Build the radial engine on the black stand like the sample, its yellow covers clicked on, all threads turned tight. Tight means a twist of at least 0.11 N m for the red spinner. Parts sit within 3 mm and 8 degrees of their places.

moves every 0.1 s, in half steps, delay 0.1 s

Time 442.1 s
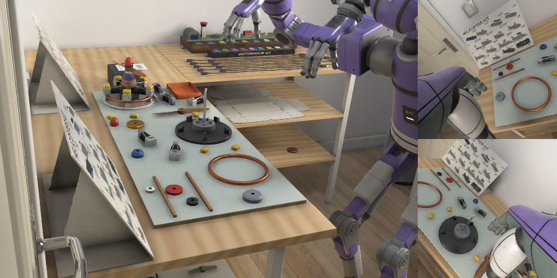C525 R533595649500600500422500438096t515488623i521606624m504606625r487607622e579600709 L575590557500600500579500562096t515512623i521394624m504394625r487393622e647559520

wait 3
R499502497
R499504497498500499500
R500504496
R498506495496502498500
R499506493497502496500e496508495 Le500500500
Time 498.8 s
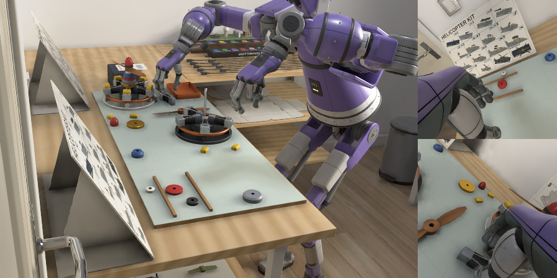C525 R470651674500600500420499439041t515519624i523574625m506574625r490540566e511599762 L530614547500600500579500561041t515481624i524426625m506426625r490460566e624578554

R500502500t500502500i500497500m500498500
R500520500t500505500
R500538500t501516498i500492499m500492498r500500498
R500542500501498498500t500503500i500498500m500498500r500500501
R500538500t500497500i500501500m500501500r500500501
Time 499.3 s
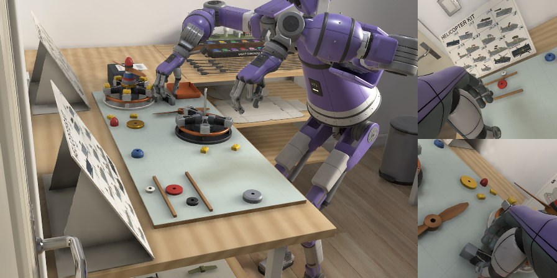C525 R470656674500600500420500439026t515528624i523569625m506569624r490540565e510599762 L530614547500600500579500561041t515481624i524426625m506426625r490460566e624578554

R500522500
R500508500
hold
R500500500
Rt500502500i500497500m500498500
Rt500504500i500495500m500496500
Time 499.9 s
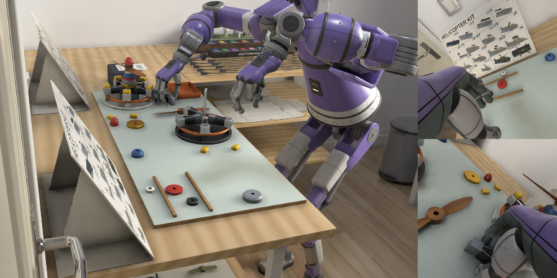C525 R470660674500600500421500439035t515522624i523572625m506572625r490540566e510600761 L530614547500600500579500561041t515481624i524426625m506426625r490460566e624578554

R498502499m500496500
Rt500503500i500495500m500495500
Rt500503500i500495500m500495500
Ri500495500
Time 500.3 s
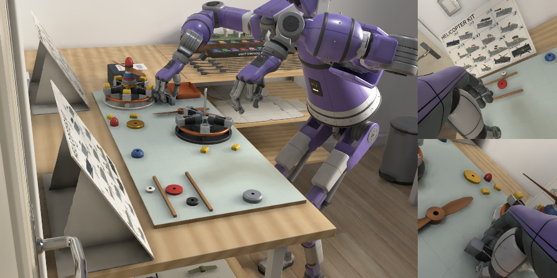C525 R470660674500600500421500439026t515525624i524566625m506567625r490540566e510600761 L530614547500600500579500561041t515481624i524426625m506426625r490460566e624578554

Rt500498500i500500499m500495500
Rt501512497i499494498m500495498r500500499
R500498500t502525492i498489496m499490495r500500497
R500484500t504536486i498484495m499486493
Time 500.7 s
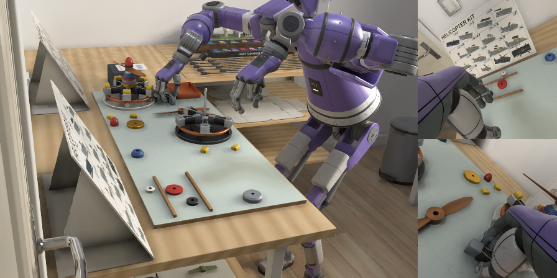C525 R470660674500600500421500439023t515526624i523563625m507563625r490540566e510600761 L530614547500600500579500561041t515481624i524426625m506426625r490460566e624578554

R502468496500502500500t504533487i498484494r500500497
R509458487500508500500i498483494m499485493r500500497
R522456473500514500500
R537454454500524500500r500500497
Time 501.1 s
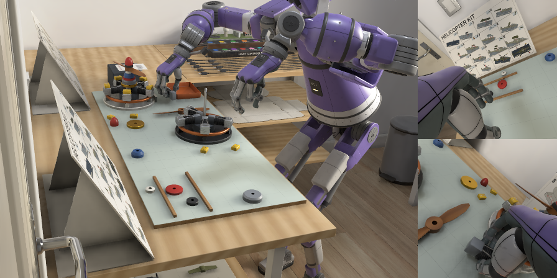C525 R472653672500600500419500442020t515528624i524563625m506563625r490540562e509600761 L530614547500600500579500561041t515481624i524426625m506426625r490460566e624578554

R550454438500534500500e441510429
R554456429502542501500t503532487r500501497e426508398
R553460431502546501500
R555464432500550500500
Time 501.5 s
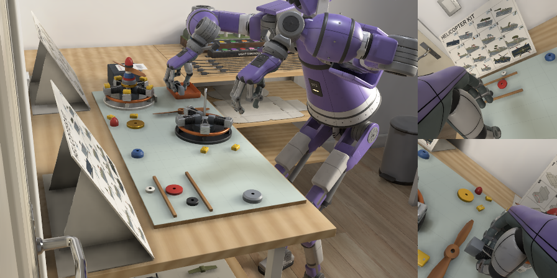C525 R482644660500600500406500465020t515528624i524563625m506563625r490541559e498601747 L530614547500600500579500561041t515481624i524426625m506426625r490460566e624578554

R553470433501550498500r500501498e447488355
R553474433501550498500e464462348
R554476429501550498500e481430351
R555484432501550498500e501412357
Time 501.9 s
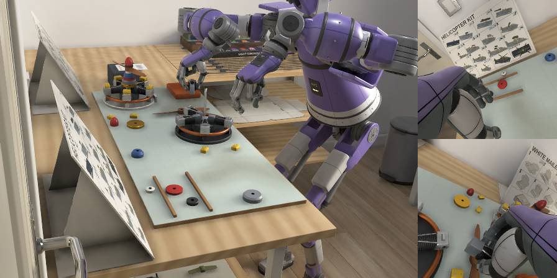C525 R493638645501600499400501500020t515528624i524563625m506563625r490542556e487598717 L530614547500600500579500561041t515481624i524426625m506426625r490460566e624578554

R556490430500550500500e521410361
R557504429500548500500e533430368
R555522432500544500500e543446380
R544542444500538500500e540468401
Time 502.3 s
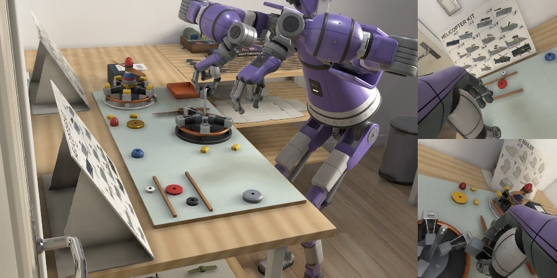C525 R505637630501600500406501535020t515528624i524563625m506563625r490542556e489581688 L530614547500600500579500561041t515481624i524426625m506426625r490460566e624578553

R530558462500530500500e534488425
R515552481498520499500e524488456
R506536494498510499500e517484477
R501516498
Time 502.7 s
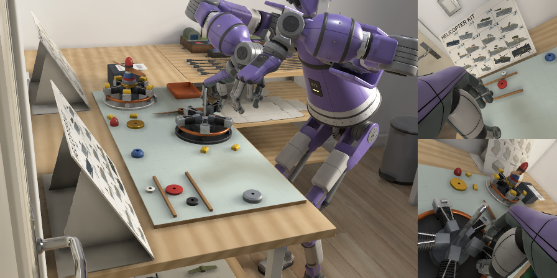C525 R510648623500600500415500553020t515528624i524563625m506563625r490542556e497576671 L530614547500600500579500561041t515481624i524426625m506426625r490460566e624578554

hold
R500502500
hold
hold
R496500498499500502500e504494497
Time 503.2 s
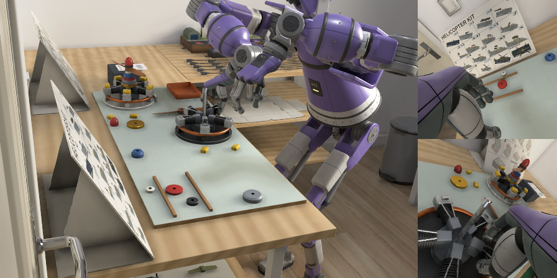C525 R510649623500600499415501553020t515528624i524563625m506563625r490542556e498575670 L530614547500600500579500561041t515481624i524426625m506426625r490460566e624578554

R493504496498502504500e507488495
R493506496e507488495
R496510498e505494496
R500510500
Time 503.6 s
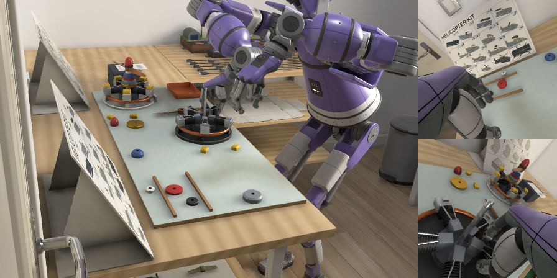C525 R509650623499600499416500554020t515528624i524563625m506563625r490542556e499574669 L530614547500600500579500561041t515481624i524426625m506426625r490460566e624578554

R500510500
R500508500
hold
hold
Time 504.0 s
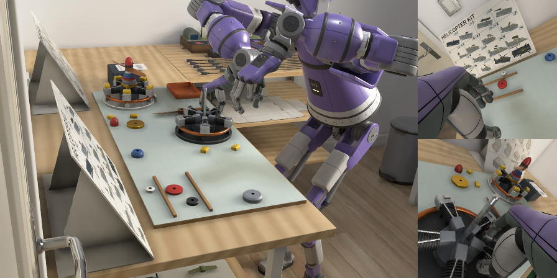C525 R509652623499600499416500554020t515528624i524563625m506563625r490542556e499574669 L530614547500600500579500561041t515481624i524426625m506426625r490460566e624578554

Rt503530488m500486494r500501499
Rt501515496i499492498m500493498
R500500500t500499500i500501500m499500500r500499500
Rm499501500r500499501
R500500500t500499500i500502500m500502500
Rt500499500i500502500m500502500
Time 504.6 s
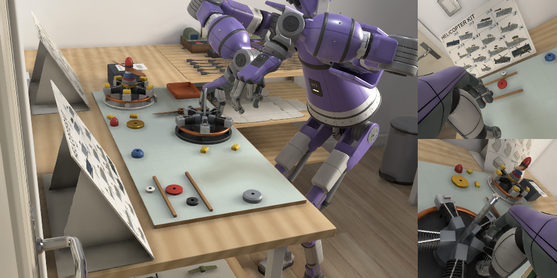C525 R509652623499600499416500554024t515526624i524565625m505565625r490542556e499574669 L530614547500600500579500561041t515481624i524426625m506426625r490460566e624578554

R500496500t500498500i500503500m500503500
R500482500t500491500i500509500m500508500r500499504
R497466501t500487500i500514500m500514500r500499505e505478507
R491452509t500484500i500517500m501517500r500498506e503468520
